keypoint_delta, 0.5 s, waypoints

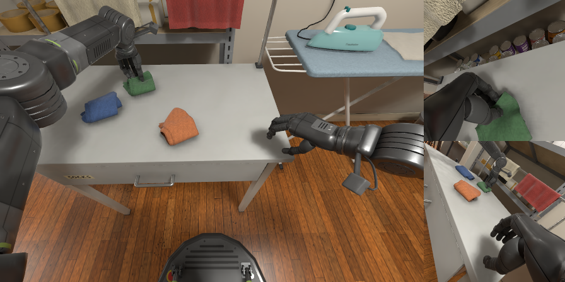R 183 374 255, -28 92 28, -65 -39 65, 40, tips 15 19 125, 21 74 125, 4 75 125, -13 75 122, -27 77 109. L -286 400 595, 6 99 -11, 48 -12 -87, 6, tips 15 -33 126, 21 -55 126, 4 -52 127, -13 -48 122, -27 -49 109. Base. Head 0 46. Camera 1252, 0 82 57, 100 0 0

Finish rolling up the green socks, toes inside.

R500500500t500500499i500500500m500500500r500501500l500500500 L501500499498501504503500495t505460482i498521491m501514493r500501500l500501500
